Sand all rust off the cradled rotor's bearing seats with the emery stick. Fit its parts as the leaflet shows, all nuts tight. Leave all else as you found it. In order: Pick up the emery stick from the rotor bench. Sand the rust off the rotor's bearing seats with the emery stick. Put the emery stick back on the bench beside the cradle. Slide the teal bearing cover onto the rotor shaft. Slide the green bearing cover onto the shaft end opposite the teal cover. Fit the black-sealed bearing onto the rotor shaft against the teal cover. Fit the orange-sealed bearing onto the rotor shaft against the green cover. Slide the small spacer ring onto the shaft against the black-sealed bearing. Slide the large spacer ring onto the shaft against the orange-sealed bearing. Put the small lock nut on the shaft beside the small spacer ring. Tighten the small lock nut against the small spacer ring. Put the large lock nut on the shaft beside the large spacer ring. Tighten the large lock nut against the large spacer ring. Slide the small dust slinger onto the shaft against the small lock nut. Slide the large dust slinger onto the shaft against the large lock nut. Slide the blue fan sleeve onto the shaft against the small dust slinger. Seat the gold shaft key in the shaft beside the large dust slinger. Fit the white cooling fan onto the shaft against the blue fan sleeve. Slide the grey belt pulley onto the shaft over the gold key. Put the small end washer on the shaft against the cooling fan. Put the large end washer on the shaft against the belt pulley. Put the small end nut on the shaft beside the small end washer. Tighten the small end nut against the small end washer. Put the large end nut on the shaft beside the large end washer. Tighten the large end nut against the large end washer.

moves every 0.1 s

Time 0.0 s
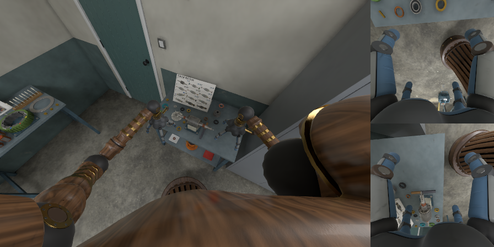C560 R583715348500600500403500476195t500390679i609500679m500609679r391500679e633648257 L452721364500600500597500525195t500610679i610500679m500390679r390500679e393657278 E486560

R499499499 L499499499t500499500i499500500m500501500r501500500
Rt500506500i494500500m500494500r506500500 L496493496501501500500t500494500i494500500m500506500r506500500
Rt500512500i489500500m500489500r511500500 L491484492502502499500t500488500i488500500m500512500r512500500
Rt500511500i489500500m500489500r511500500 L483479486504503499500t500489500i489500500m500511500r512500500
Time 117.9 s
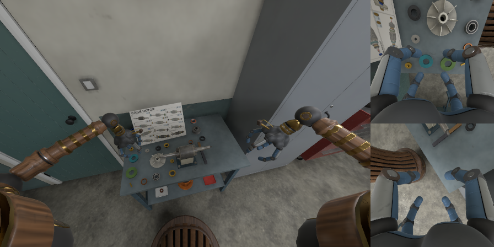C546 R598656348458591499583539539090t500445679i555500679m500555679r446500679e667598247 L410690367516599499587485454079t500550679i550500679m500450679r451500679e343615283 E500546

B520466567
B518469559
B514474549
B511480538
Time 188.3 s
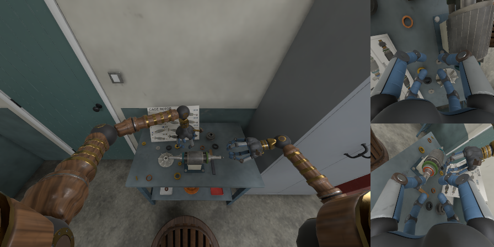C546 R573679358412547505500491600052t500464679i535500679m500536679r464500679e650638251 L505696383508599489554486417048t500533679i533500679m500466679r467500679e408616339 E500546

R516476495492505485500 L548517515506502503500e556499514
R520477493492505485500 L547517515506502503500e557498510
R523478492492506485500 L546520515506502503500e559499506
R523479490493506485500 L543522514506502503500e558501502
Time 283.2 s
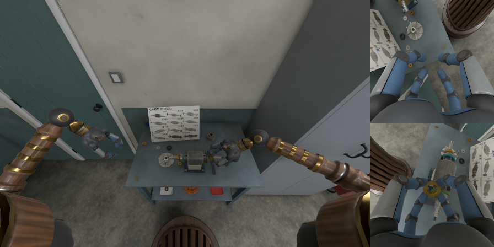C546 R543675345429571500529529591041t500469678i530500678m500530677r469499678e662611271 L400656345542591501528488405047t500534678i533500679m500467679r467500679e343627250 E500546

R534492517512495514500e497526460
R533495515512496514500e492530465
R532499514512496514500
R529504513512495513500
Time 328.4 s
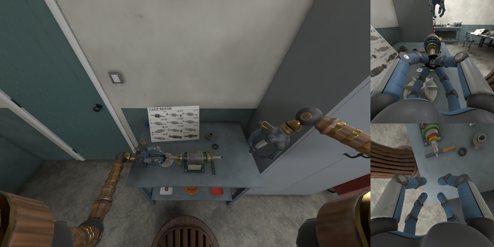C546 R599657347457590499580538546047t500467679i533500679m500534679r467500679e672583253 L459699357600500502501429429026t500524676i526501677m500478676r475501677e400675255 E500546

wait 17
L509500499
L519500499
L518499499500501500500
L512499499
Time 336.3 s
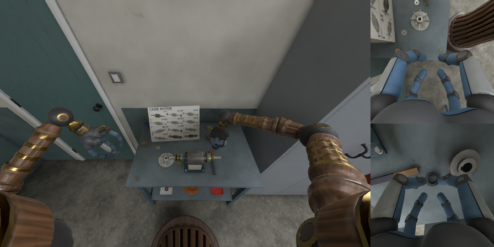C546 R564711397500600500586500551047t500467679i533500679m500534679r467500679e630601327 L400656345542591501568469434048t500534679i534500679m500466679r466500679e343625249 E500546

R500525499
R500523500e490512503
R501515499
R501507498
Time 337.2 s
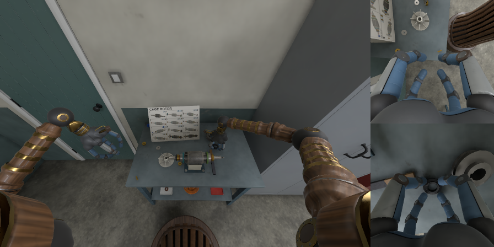C546 R563722397500600500586500551047t500467679i533500679m500533679r467500679e627607327 L400656345542591501568469434048t500534679i534500679m500466679r466500679e343625249 E500546

Rt500505500i495500500m500490500r510500500
Rt500505500i495500500m500495500r505500500
Rt500505500i499500500m500499500r500500499
Rt500507496i487500494m500488494r512500494
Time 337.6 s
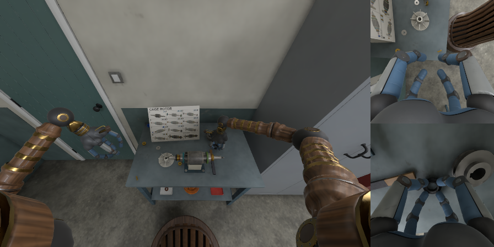C546 R563722397500600500586500551035t500473679i529500680m500528680r472500680e627607327 L400656345542591501568469434048t500534679i534500679m500466679r466500679e343625249 E500546

Rt500513492i476500488m500477488r523500488
Rt500517489i471500483m500471483r529500484
Rt500518490i470500483m501471483r530501483
R501498499t500519489i469499481m502469481r532502481
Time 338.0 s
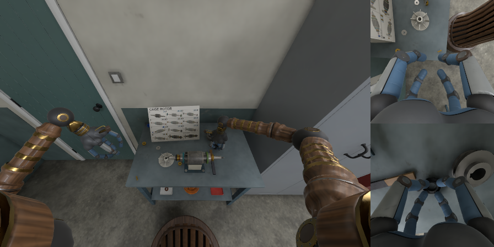C546 R563722397500600500586500551014t500481674i528502679m499515673r472499679e627607327 L400656345542591501568469434048t500534679i534500679m500466679r466500679e343625249 E500546

R501495499i468498481m501483489r532501481
R501492499t500503498i469498481m500498499
R501489499t500502499i470498482m500499500r530501482
R501486499i471499483m500500501r529501483
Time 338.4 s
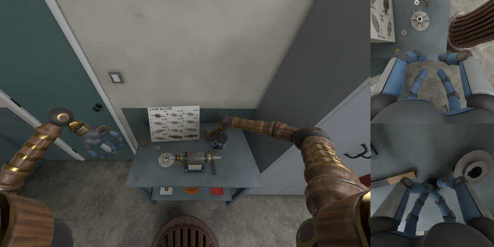C546 R563719397500600500586500551000t500488671i528501679m500503666r472499679e628606326 L400656345542591501568469434048t500534679i534500679m500466679r466500679e343625249 E500546

R500485499t500501500i472499484r529501484
R500491499i473499485m500500501r528501485
R501497499t500501500i474499485m500501501r527501485
R501499499t500496502i481499490m500507504r519501490
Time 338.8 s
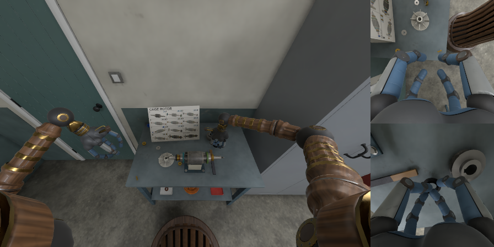C546 R563715397500600500586500551000t500487672i528501679m500504667r472499679e629604326 L400656345542591501568469434048t500534679i534500679m500466679r466500679e343625249 E500546

Rt500490504i490499495m500515508r510501495
R501497499t500495502i484499492m500508505r517501492
R501489497500500503500t500503498i478499488m500497498r523501488e506495497
R502481494500499507500t500509495i473499484m500488492r528501484e515494489
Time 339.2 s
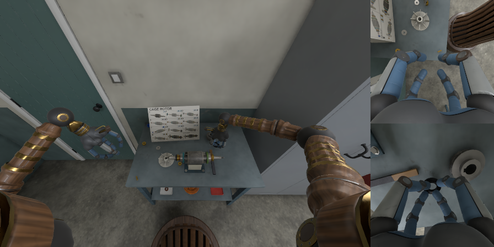C546 R563714397499600500586501551013t500481674i528501679m500514673r472499679e631603325 L400656345542591501568469434048t500534679i534500679m500466679r466500679e343625249 E500546

R504478489500499512500i471499483m500488492r529501483e524499478
R506479486500499516500t500504498i472499484m500494496e528506469
R506482485500499518500t500501500m500498500r528501484e527510466
R506484485500499519500i473499484m500499500
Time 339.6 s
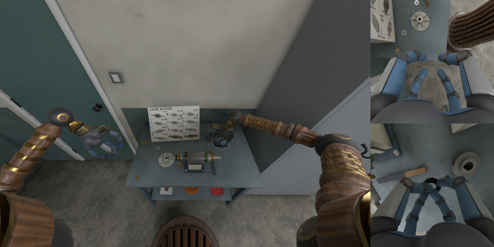C546 R564705393481598500584516552000t500488670i528501679m500505667r472499679e642604314 L400656345542591501568469434048t500534679i534500679m500466679r466500679e343625249 E500546

R505485485500499519500t500500501i474499485m501500500r527501485
R505486484500500518500t500499500i475499486m500501500r526501486
R505487484500500518500t500497502i479499489m500504503r522501489
R506487483500499519500t500498501i477499488m500502502r523501488 L500499499
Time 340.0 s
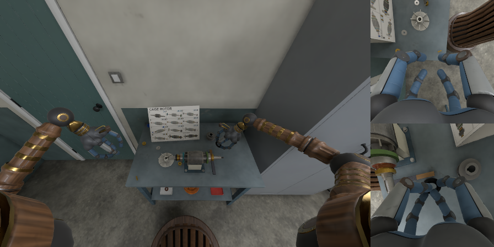C546 R565697386452588500575540553000t500487672i528501679m500506668r472499679e651612297 L400656345542591501568469434048t500534679i534500679m500466679r466500679e342625249 E500546

R507487482500499519500i478499488m500502501e507522467
R508487480500499518500
R509488479499499518500i479499489r522501488
R509489478499499518500
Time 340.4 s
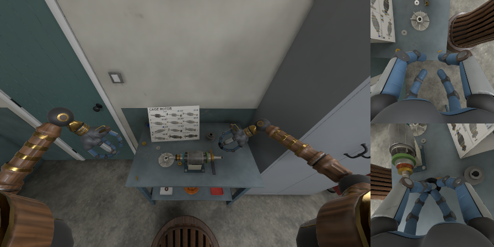C546 R568691378430572500560559554003t500486672i528501679m500508669r472499679e653622282 L400656345542591501568469434048t500534679i534500679m500466679r466500679e342625249 E500546

R509493478499499518500
R509497479499499519500
R509502480500499519500
R508506482500499518500e486526483
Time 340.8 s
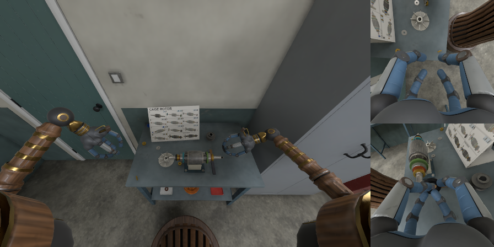C546 R571689369413550499542573554003t500486672i528501679m500508669r472499679e650635269 L400656345542591501568469434048t500534679i534500679m500466679r466500679e342625249 E500546

R507510484499500518500
R506513485499500518500
R505515486500500518500
R505516487500500517500
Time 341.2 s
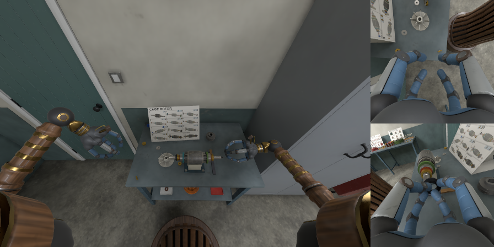C546 R574693363403525499520582554003t500486672i528501679m500508669r472499679e642646263 L400656345542591501568469434048t500534679i534500679m500466679r466500679e342625250 E500546

R504517487499499517500
R502517487499499516500
R499512491500500512500e485511508
R496506495500500507500
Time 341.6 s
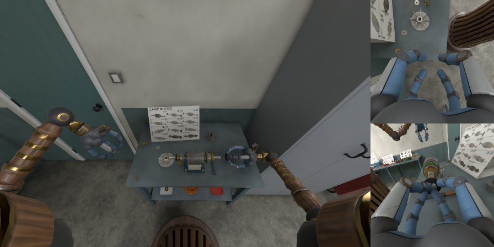C546 R575699358400502500501585553003t500486672i528501679m500508669r472499679e633654264 L400656345542591501568469434048t500534679i534500679m500466679r466500679e342625250 E500546

R497502497
hold
hold
hold
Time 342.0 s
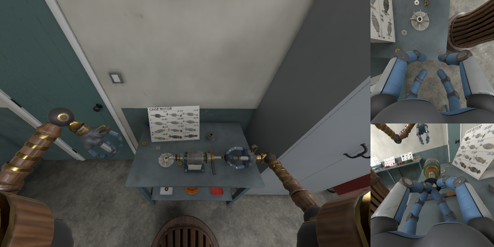C546 R574700358400500499499585553003t500486672i528501679m500508669r472499679e632655265 L400656345542591501568469434048t500534679i534500679m500466679r466500679e342625250 E500546

hold
R490500499
R480500498
R481500498500499500500
R488499499
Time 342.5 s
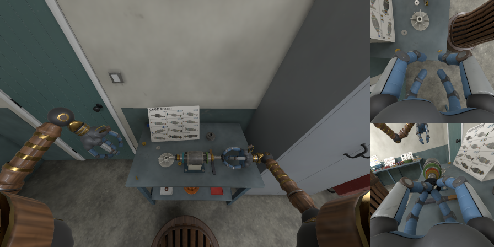C546 R569700358400500499499585553003t500486672i528501679m500508669r472499679e630657264 L400656345542591501568469434048t500534679i534500679m500466679r466500679e342625250 E500546

R487499499
R482499499i478499488
R476499498t500501499i477499488m500500501r523501487e495505498
R471498497t500504498i475499486m501499502r525501486e494505499
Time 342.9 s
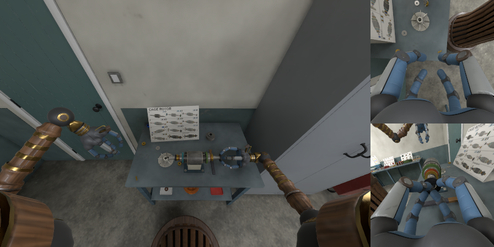C546 R562700358400500499499585553005t500484673i528501679m499509669r472499679e628658263 L399656345542591500568469434048t500534679i534500679m500466679r466500679e341625249 E500546

R476498498500500500500t500505497i473499485m501495498r527501485e494504499
R478499499t500505498i471499482m501491495r530501482
R476499499t500506498i469499481m501489494r532501481
R475500499i468499481r533501480
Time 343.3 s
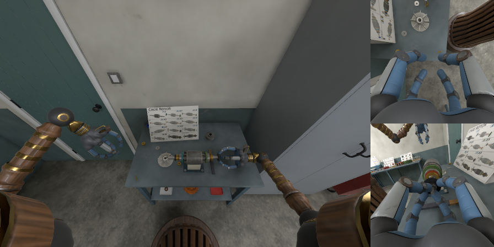C546 R560700358400499499499585553004t500486670i528501679m498511669r472499679e627659263 L399656345542591501568469434048t500534679i534500679m500466679r466500679e340625250 E500546

R474500499
R472500499
R469500499m502488495
R467500499
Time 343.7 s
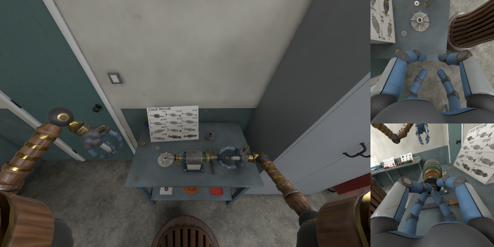C546 R559700358400499499499585553004t500487670i528501679m498511668r472499679e626659263 L398656346542591501568469434048t500534679i534500679m500466679r466500679e340625250 E500546

R466500499
hold
hold
R497498499500500500500 B500500500
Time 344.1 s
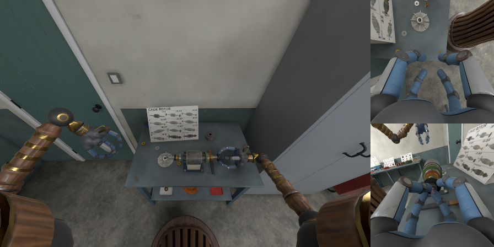C546 R559700358400498499498585553004t500487670i528501679m498510668r472499679e626659263 L398656346542591501568469434048t500534679i534500679m500466679r466500679e340625250 E500546

hold
Rt500506497i468499480m502488493
hold
hold
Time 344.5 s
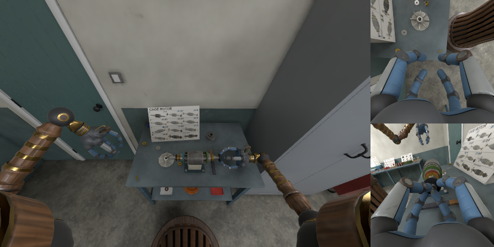C546 R563700358400498499498585553004t500487671i528501679m498510670r472499679e628659262 L400656345542591501568469434048t500534679i534500679m500466679r466500679e342625249 E500546

R493499499500500499500
hold
R496499499
R497499499
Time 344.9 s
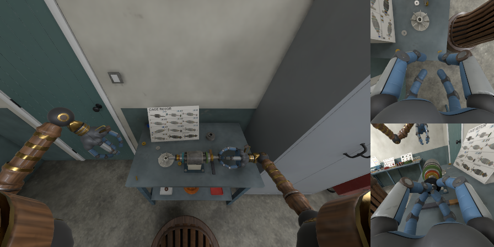C546 R562700358400499499499585553004t500487671i528501679m498510670r472499679e628659263 L400656345542591501568469434048t500534679i534500679m500466679r466500679e342625250 E500546

R498499498
R499499498
Rt500505497i469499481m502489493r532501481
Rt500496501i480499488m502500499r520501488
Rt500483505i500499496m502519506r500501496
R500498499t500478506i513499499m502527508r487501499
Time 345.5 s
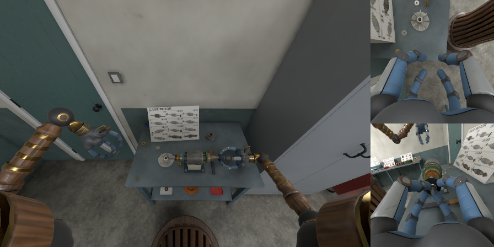C546 R562700358400499499499585553019t500476675i529501677m499515671r471499677e628659262 L400656345542591501568469434048t500534679i534500679m500466679r466500679e342625249 E500546

Rt500480505i515499500m501532509r485501500
Rt500486503i514499502m500523506r486500502
R500500499i506500501m500510502r494500501
Ri501500501m500502501
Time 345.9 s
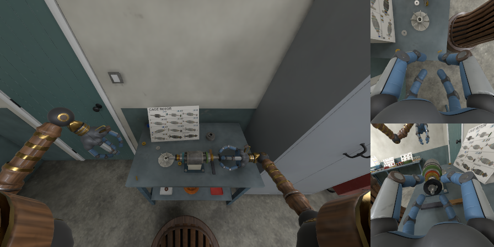C546 R562700358400499499499585553065t500458679i543500679m500543679r457500679e628659262 L400656345542591501568469434048t500534679i534500679m500466679r466500679e342625250 E500546

hold
R502499498m500499500
R502498498500500499500
hold
hold
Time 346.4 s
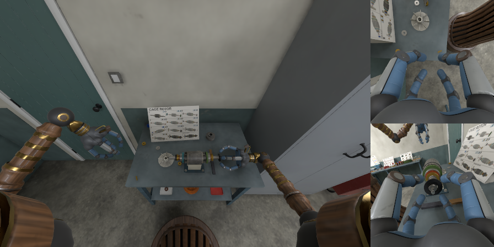C546 R563699357400500499500585553065t500458679i542500679m500543679r457500679e629659262 L400656345542591501568469434048t500534679i534500679m500466679r466500679e342625250 E500546

R500500499
hold
hold
R501499499t500501500i499500500m500498500
R504499499t500504500i495500500m500495500r505500500
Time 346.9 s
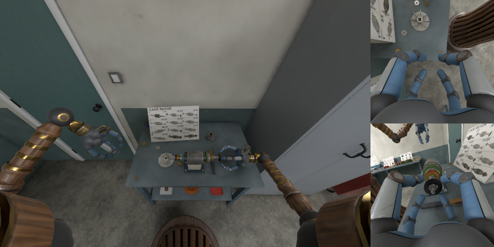C546 R563699357400500499500585553063t500459679i542500679m500542679r457500679e629659262 L400656345542591501568469434048t500534679i534500679m500466679r466500679e342625250 E500546

R506499499t500507500i493500500m500493500r507500500
Rt500511500i488500500m500488500r512500500
Rt500505500i494500500m500494500r510500500
Rt500505500i494500500m500493500r505500500
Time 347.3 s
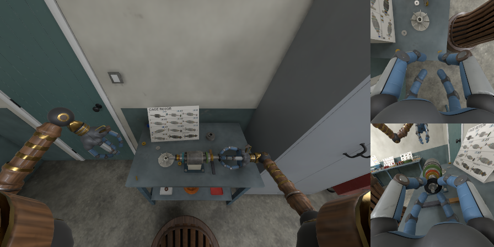C546 R564699357400500499500585553044t500468679i532500679m500532680r469500679e629658262 L400656345542591501568469434048t500534679i534500679m500466679r466500679e342625250 E500546

Ri497500499m500496499
Rt500505498i493500497m500492497r505500498
Rt500501499i498500499m500497499r502500499
Rt500503499i495500498m500495498r506500498
Rt500499501i502500501m500503501r499500501
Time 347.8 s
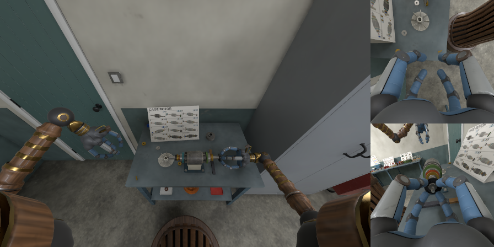C546 R564699357400500499500585553034t500472678i527500677m500526678r472500678e629658262 L400656345542591501568469434048t500534679i534500679m500466679r466500679e342625250 E500546

Rt500501500i499500500m500498500r502500500
Rt500499501i502500502m500503502r498500502
R498500499m500502501r499500501
R496500499
R494499499r499500500
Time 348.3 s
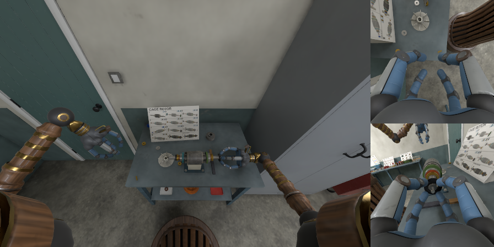C546 R563699358400500499500585553037t500471679i528500679m500528679r472500679e629659262 L400656345542591501568469434048t500534679i534500679m500466679r466500679e342625250 E500546

R494499499e501499503
R494499499
R494499499500500500500
R494500499
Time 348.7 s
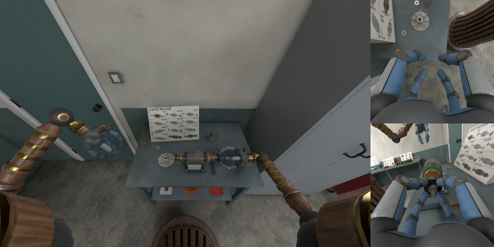C546 R560699357400500499500585553037t500471679i529500679m500528679r471500679e629659262 L400656345542591501568469434048t500534679i534500679m500466679r466500679e342625250 E500546

R495500499
R497499499
hold
hold
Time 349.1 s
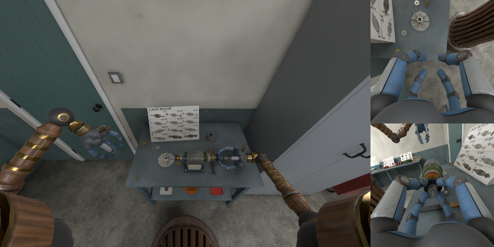C546 R559699357400500499500585553037t500471679i529500679m500528679r471500679e628659262 L400656345542591501568469434048t500534679i534500679m500466679r466500679e342625250 E500546

Rt500503500i496500500m500497500r503500500
Rt500502499i497500499m500497499r503500499
Rt500505498i492500497m500493497r507500497
Rt500503498i493500496m500495497r506500497
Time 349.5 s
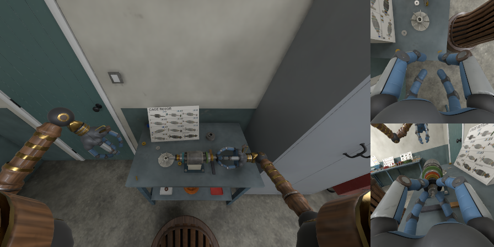C546 R559699357400500499500585553029t500475678i528500680m500524677r472500679e628659262 L400656345542591501568469434048t500534679i534500679m500466679r466500679e342625250 E500546

Ri494500497m500497499
Ri493500497m500498499
Rt500501499i492500496m500497498r508500496
Ri491500496m500496498r509500496
Rt500502499i490501495m500495497r510501495
Rt500501500i492501496m500497499r508501497
hold
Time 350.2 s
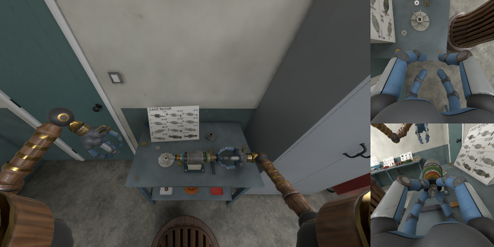C546 R559699357400500499500585553027t500476677i528499679m500523677r472499679e628659262 L400656345542591501568469434048t500534679i534500679m500466679r466500679e342625250 E500546

hold
R497500499
R494500499
R494499498
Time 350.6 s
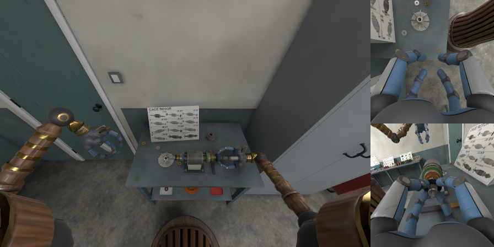C546 R558699358400500499500585553027t500476677i528499679m500523677r472499679e627660262 L400656345542591501568469434048t500534679i534500679m500466679r466500679e342625250 E500546

R495499498
R495500499
R495500499
hold
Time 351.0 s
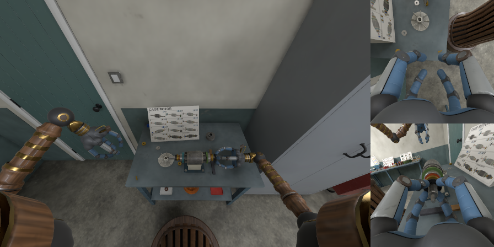C546 R555699357400500499500585553027t500476677i528499679m500523677r472499679e627660261 L400656345542591501568469434048t500534679i534500679m500466679r466500679e342625250 E500546

R499500499
Ri491500496r508501496
Ri490501496m500496498r509501496
Rt500502499i489501495m500495497r510501495
Rt500503499m500494497r511501495
Ri488501495
R497499499
R495499499
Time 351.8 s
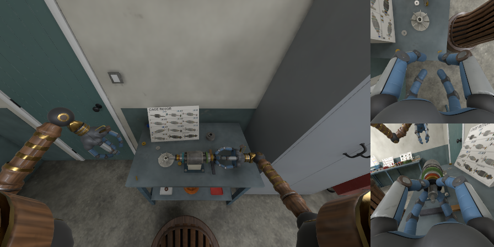C546 R555699357400500499500585553027t500476677i528499679m500523677r472499679e626660261 L400656345542591501568469434048t500534679i534500679m500466679r466500679e342625250 E500546

R494500498
R495500498
R497500499
Rr510501495
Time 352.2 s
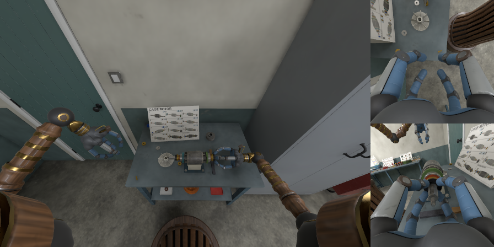C546 R553699357400500499500585553027t500476677i529499680m500522677r473499679e626661261 L400657345542591501568469434048t500534679i534500679m500466679r466500679e342625250 E500546

hold
hold
Rt500502499i489501495m500496498r509501496 L491506505501504501500
Rt500497500i496501497m500502500r503501498 L483512510503508503500
Rt500492501i503501499m500509502r496501500 L481513511503509503500
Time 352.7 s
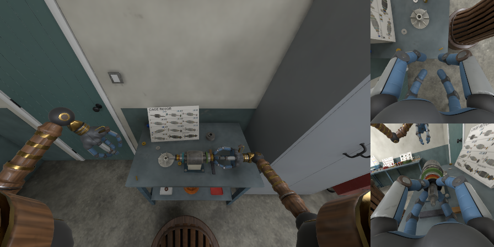C546 R553699358400500499500585553027t500476677i529499680m500522677r473499679e626661261 L397658347541591500566470431048t500534679i534500679m500466679r466500679e342624251 E500546

Rt500491501i505501499m500511502r494501500 L483511509503508503500
Ri506501500r493501500 L490506505
R502499498i504500500m500506501r496500500
R505499498i501500500
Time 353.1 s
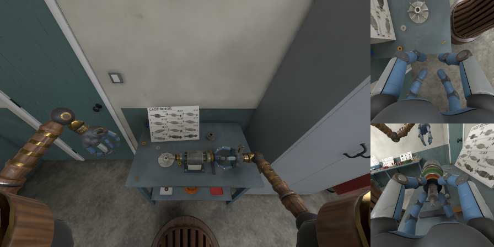C546 R553699357400500499500585553046t500467678i534500679m500533678r467500678e626661261 L391663350539592499560474424048t500534679i534500679m500466679r466500679e342624252 E500546

R509499499m500501500
R517499500 L501500499
R525500499e509492507
R529500499e511490508
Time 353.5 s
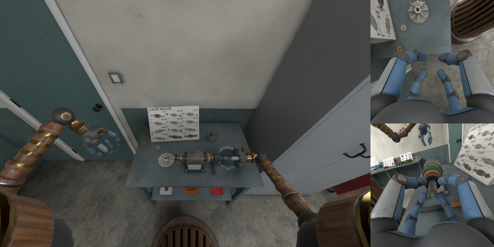C546 R560699357400500499500585553047t500467678i534500678m500534679r466500678e628659262 L391663350538592499560474424048t500534679i534500679m500466679r466500679e342624252 E500546

R529498499
R524494498500500496500
R518488497500499492500
R511480496501499487500
